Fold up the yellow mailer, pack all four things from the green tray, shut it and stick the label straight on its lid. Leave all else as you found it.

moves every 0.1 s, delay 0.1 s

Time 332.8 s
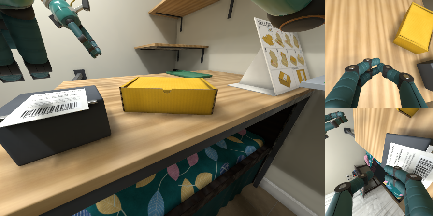C525 R457503292440561552547579460024t500479645i512520647m488521646e553485301 L443503364549587509531492405000t500504644i512495646m488496646e397452285 E500525

B499500499
B492500490
B479501473
R501499497 B466503456
B457504445
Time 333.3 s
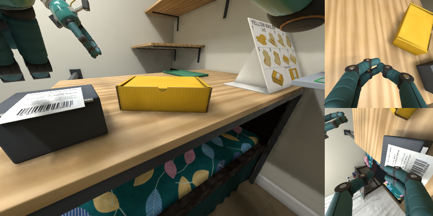C525 R457503292440562551547579459024t500479645i512520647m488521646e553485300 L443504364549587508531492405000t500504644i512495646m488496646e397452284 E500525

B453504441
B456503444
B464503453
B476502469
B491501487
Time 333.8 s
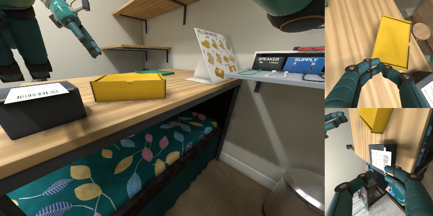C525 R457503292440561552546579460024t500479645i512520647m488521646e553485302 L443503364549587509531492405000t500504644i512495646m488496646e397453286 E500525

hold
hold
hold
hold
hold
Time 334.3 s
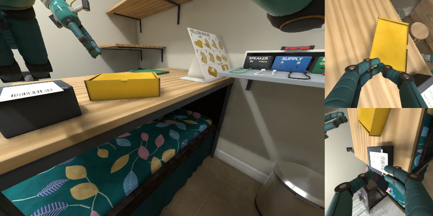C525 R457503292440562552547579460024t500479645i512520647m488521646e553485301 L443503364549587509531492405000t500504644i512495646m488496646e397452285 E500525

hold
hold
R497513502503500503500
R495526504505500506500
R494529506505500507500
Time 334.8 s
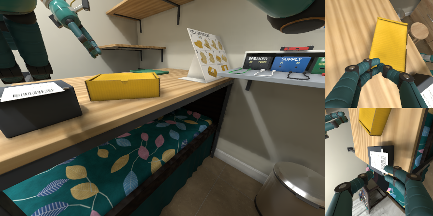C525 R457505292439559553545580461024t500479645i512520647m488521646e553487301 L443503364549587509531492405000t500504644i512495646m488496646e397452285 E500525

R493525507505499506500
R492517507503499504500e503509497
R491509508e498496501
R490504509e495494501
R490503508500500500500e495498500
